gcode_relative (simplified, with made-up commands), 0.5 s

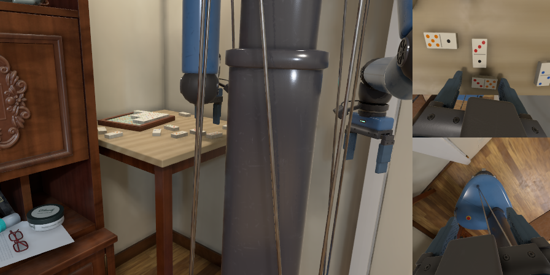R 153 -210 813, 0 0 -100, -76 -65 0, 94. L 344 284 833, 0 0 -100, 86 -51 -1, 71. Base. Camera -712 -74 1078, 91 31 -26, 33 -94 2

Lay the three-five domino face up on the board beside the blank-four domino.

T2 G91 G1 X-2.8 Y-22.8 Z-17.6 A0.0 B-0.1 C4.8 S71.2
